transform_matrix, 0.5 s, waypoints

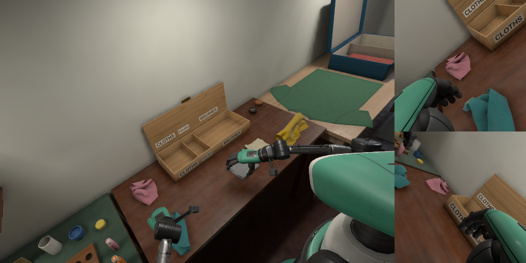R 497 -91 934, 29 20 -94, 76 54 35, 79, tips 15 -1 124, 21 94 125, 4 94 125, -13 95 122, -28 95 107. L 507 287 941, 7 -1 -100, -100 7 -7, 80, tips 15 1 124, 21 -94 125, 3 -94 125, -13 -95 122, -28 -96 107. Base. Camera 97 329 1692, 65 -40 -65, -62 -77 -15
right matrix: -0.580 0.761 0.289 0.497 0.814 0.545 0.201 -0.091 -0.005 0.352 -0.936 0.934; gripper: 0.079; thumb: 0.015 -0.001 0.124; index: 0.021 0.094 0.125; middle: 0.004 0.094 0.125; ring: -0.013 0.095 0.122; little: -0.028 0.095 0.107
left matrix: -0.067 -0.995 0.071 0.507 -0.998 0.066 -0.007 0.287 0.002 -0.071 -0.997 0.941; gripper: 0.080; thumb: 0.015 0.001 0.124; index: 0.021 -0.094 0.125; middle: 0.003 -0.094 0.125; ring: -0.013 -0.095 0.122; little: -0.028 -0.096 0.107
base: 0.000 0.000 0.000

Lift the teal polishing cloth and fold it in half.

right matrix: -0.580 0.761 0.289 0.498 0.814 0.545 0.201 -0.090 -0.005 0.352 -0.936 0.933; gripper: 0.080; thumb: 0.015 0.000 0.124; little: -0.027 0.095 0.107
left matrix: 0.089 -0.995 -0.040 0.493 -0.996 -0.089 0.001 0.327 -0.005 0.039 -0.999 0.948; thumb: 0.015 0.000 0.124; index: 0.021 -0.095 0.125; middle: 0.004 -0.094 0.125
